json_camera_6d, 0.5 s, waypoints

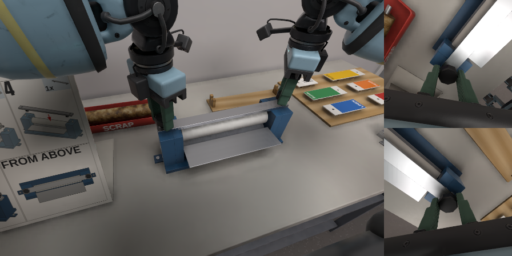R 225 -81 448, 0 71 71, 33 -67 67, 32. L -63 -18 386, 0 71 71, 67 53 -53, 32. Base. Head -16 45. Camera 394, 0 -71 -70
{"right": {"position": [0.225, -0.081, 0.448], "rotation": [-0.943, -0.236, 0.234, 0.332, -0.668, 0.666], "gripper": 0.032}, "left": {"position": [-0.063, -0.018, 0.386], "rotation": [0.745, -0.471, 0.473, 0.667, 0.527, -0.527], "gripper": 0.032}, "base": [0.000, 0.000, 0.000], "head": [-0.288, 0.781]}

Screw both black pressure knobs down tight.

{"right": {"position": [0.227, -0.080, 0.447], "rotation": [-0.124, -0.700, 0.704, 0.992, -0.084, 0.090], "gripper": 0.022}, "left": {"position": [-0.063, -0.018, 0.385], "rotation": [0.930, 0.265, -0.254, -0.367, 0.656, -0.659], "gripper": 0.022}, "base": [0.000, 0.000, 0.000], "head": [-0.287, 0.780]}
